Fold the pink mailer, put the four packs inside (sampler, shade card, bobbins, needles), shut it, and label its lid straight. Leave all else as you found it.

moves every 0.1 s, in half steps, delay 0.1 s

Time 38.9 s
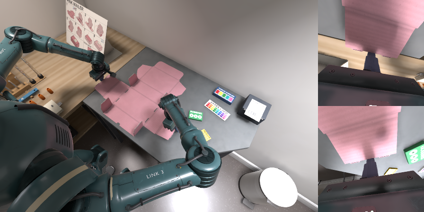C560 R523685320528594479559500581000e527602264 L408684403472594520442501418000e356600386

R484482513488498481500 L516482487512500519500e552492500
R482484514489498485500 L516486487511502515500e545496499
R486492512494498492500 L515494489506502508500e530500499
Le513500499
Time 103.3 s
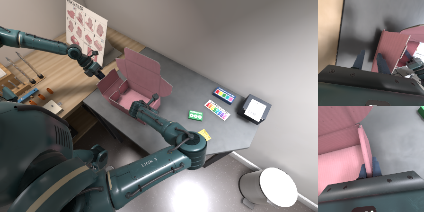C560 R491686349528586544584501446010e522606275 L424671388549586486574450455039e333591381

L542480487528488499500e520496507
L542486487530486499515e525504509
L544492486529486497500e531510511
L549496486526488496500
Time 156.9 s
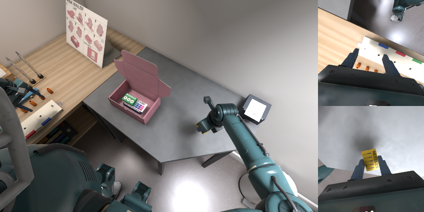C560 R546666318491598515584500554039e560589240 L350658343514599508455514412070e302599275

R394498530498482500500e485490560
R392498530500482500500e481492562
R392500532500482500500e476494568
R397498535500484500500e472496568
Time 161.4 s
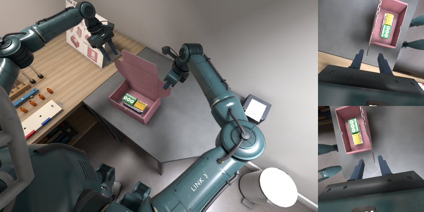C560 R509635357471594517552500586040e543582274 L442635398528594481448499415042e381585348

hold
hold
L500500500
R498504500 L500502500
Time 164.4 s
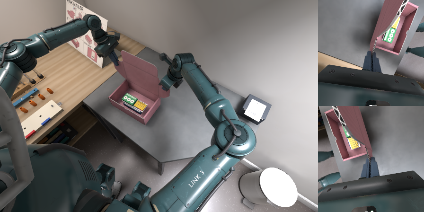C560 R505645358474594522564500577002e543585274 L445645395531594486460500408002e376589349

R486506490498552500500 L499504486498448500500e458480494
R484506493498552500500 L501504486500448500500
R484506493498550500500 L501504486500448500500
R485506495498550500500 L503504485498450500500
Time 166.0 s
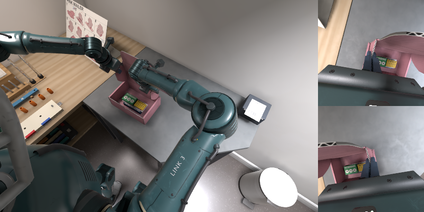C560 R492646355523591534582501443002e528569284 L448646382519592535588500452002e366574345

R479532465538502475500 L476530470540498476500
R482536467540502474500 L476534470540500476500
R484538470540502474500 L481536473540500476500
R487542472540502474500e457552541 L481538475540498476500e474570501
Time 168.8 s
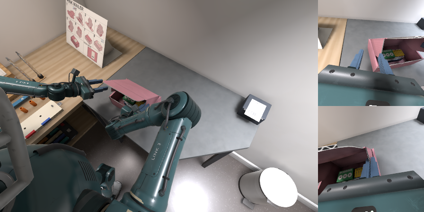C560 R484659343550542576583505444002e514587296 L428655371568550553558507419044e326594328

L490484510500530512500
L494488503500516510500e507458503
L494490503500512512500e511468504
L495490505502512512500e509472502
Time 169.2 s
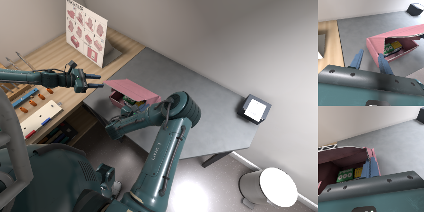C560 R484659343550541576583504444002e514587296 L425652373573557538539512409044e325583326

L495488507502510512500e502480500
L495488505500510512500e500488498
L498476500499516518500e504478499
L503462495501522526500e508472501
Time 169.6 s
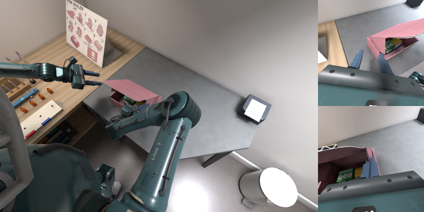C560 R484659343550542576583504444002e514587296 L424648374570564532529516406044e326579326

L507452493502526530500e511478504
L505444493501528536500e516480509
L505438493502532542500e530474519
L510440488502534544500e544470526
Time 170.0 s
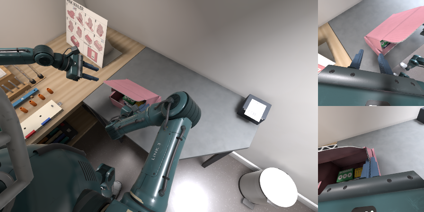C560 R484659343550542576583504444002e514587296 L425636373556580520504522402044e330574328

L519448484500532545504e559460532
L539460479502530544500
L558470471505530540505
L574484462507530537500
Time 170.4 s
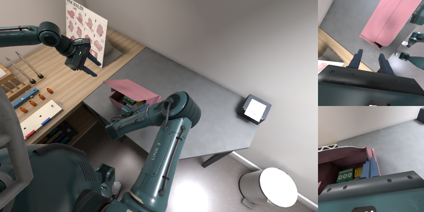C560 R484659343550541576583504444002e514587296 L432627368532594511474520406052e346564335

L586494458507530535503e629450525
L592502459507528535500e639458517
L591508463506526531500e638472509
L592522471503516518500e621494506
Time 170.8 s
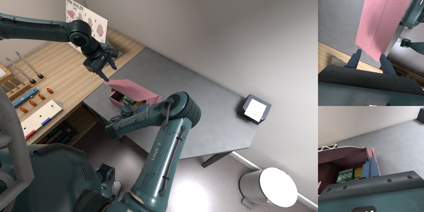C560 R484659343550541576583504444002e514587296 L451627360509599511450514414055e374555339

L589534477e600510504
L562536482500500500500
L532528484
L511516492
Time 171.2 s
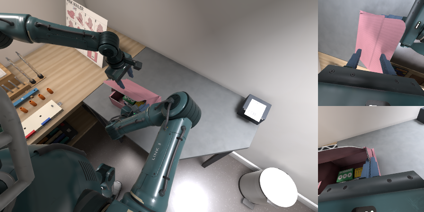C560 R484659343550541576583504444002e514587296 L464634355507599511448513416055e389557339

L502506498
hold
hold
R502502500498500502532
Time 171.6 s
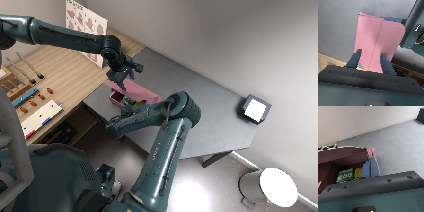C560 R484659343550541576583504444002e514587296 L464634355507599511448513416055e390558340

hold
R500502500
hold
hold
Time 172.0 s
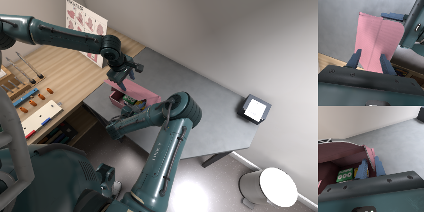C560 R484660343549542576583505444031e515587296 L465634355507599511448514416055e390558340

hold
R497498496
R487488476
R476482458500496500492
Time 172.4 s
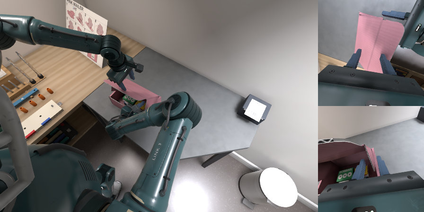C560 R483659341549543576583505444034e515587296 L465634355507599511448513416055e390557340

R481494463498478498500
R494510481495458497485e547494477
R504522489493448497500e574500462
R504526489494446499493e586508449
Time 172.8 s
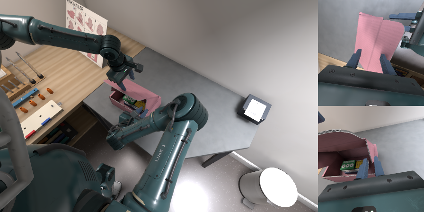C560 R481660335529544585594502466018e523587291 L464634355507599511448513416055e389557340

R502526489494444499500e584510440
R502528487494444499496e587512429
R504526487496446499500e581510424
R504524487496448499495e573508421
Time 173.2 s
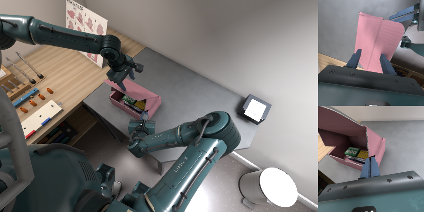C560 R482665333495548588600500506004e541589277 L465634355507599511448514416055e390557340

R499520496496456499500e553510435
R496516509496470499500e533514457
R491510526498484500500e510520486
R489508539e499520504
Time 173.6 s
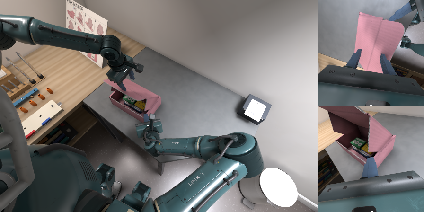C560 R481669334475550583596500529000e548592268 L464634355507599511448513416055e390557340

R487510539e494526509
R486516533e493536507
R491530520e500544498
R498542509e502550491
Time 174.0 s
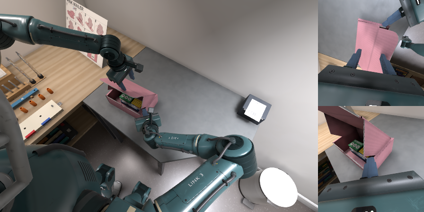C560 R479669341475548584596499529000e548598268 L464634355507599512448514416055e390557340

R498544498494500499500e499542494 L502502502
Re495520505
hold
hold
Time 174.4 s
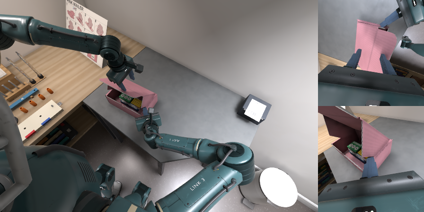C560 R480669342475545586596498529000e549601266 L465634354507599512448514416055e390557340

L484514511500498500500
L466524516500494500500
L463536511
L473540499500498500503
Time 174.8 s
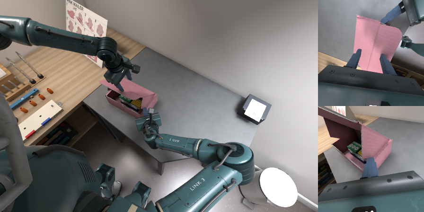C560 R480669342475545586596498529000e549601266 L460637356507599512450514414055e387558340

L484546493
L491548496498500500509e505508503
L499548504e513514506
L506548511
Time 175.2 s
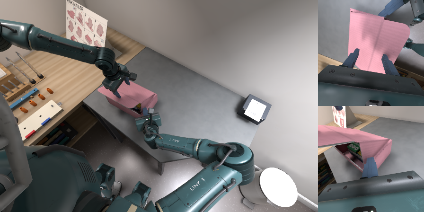C560 R480669342475545586596498529000e549601266 L457647354507599512451514414067e386561342

L512546520500500500500
L513540528504500499490
L511528526515500493500e503516506
L510518521526500485477e487508505
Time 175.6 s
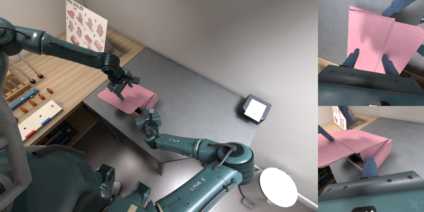C560 R480669342475545586596498529000e549601266 L459655358508598516451518415058e388566344

L509510517531500480500e480508504
L509508517531500480500e481512506
L506506511520500488500
hold
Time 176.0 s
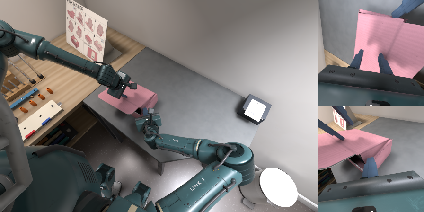C560 R480669342475545586596498529000e549602266 L460656359520592534454539420044e385568344

hold
hold
R493542495 L501478506
R495538495e493516505 L497452507498500498492
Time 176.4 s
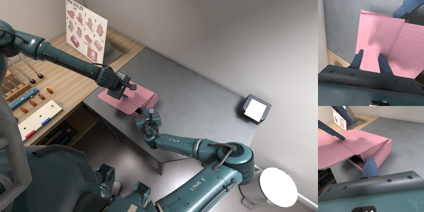C560 R480669342475545586596498529000e549601266 L461654360520591535455541421043e385567344

R493536495e497510505 L485444509487502498500
R495534495 L470452514475504497480
R495530495 L453464523462506495500
R495528497 L442472527454506492480
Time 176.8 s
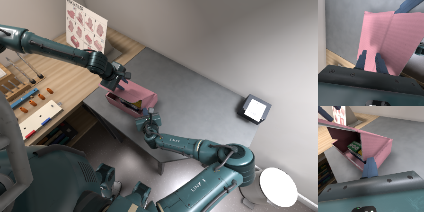C560 R480669341475546585596499529000e550602265 L455643362523595520453529416020e372566344

L437476524450506491500
L437480520449508489489
L432490519456508480500
L428504515464506470500e420550484
